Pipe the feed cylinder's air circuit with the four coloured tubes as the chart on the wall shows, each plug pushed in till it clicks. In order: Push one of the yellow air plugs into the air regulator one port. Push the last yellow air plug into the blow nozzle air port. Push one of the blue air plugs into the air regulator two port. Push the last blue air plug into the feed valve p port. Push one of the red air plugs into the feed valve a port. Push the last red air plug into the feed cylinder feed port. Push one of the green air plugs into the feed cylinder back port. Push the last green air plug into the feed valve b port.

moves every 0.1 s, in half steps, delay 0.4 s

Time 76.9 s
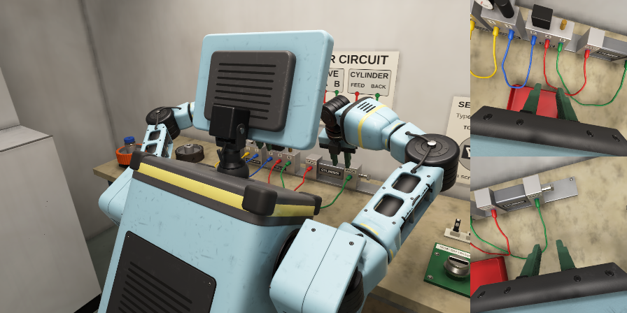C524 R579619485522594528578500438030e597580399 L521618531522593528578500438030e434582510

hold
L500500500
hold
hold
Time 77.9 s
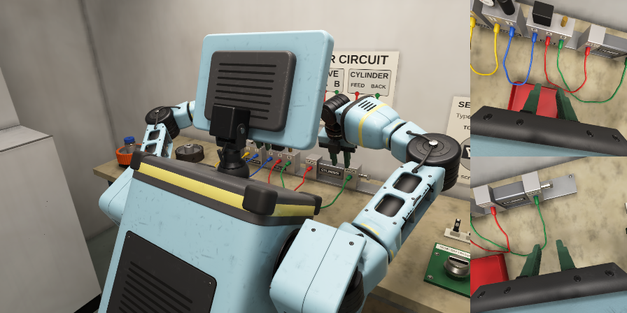C524 R578619484521594527578500438030e597579399 L520617530521594527578500438030e433582510

done
